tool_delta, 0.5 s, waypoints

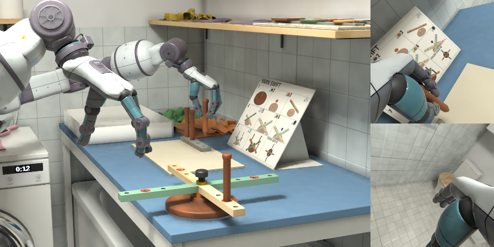R -142 256 1166, 0 100 0, 87 0 -50, 119, tips 21 -14 152, 30 130 154, 6 130 155. L 67 381 2211, 0 100 1, -98 0 18, 9, tips 21 -44 153, 34 -73 154, 9 -72 154. Camera 547, 0 19 98, 100 1 0

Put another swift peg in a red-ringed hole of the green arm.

R500500500t500500500i500500500m500500500 L618451487501500501491t501492498i499506498m500503499
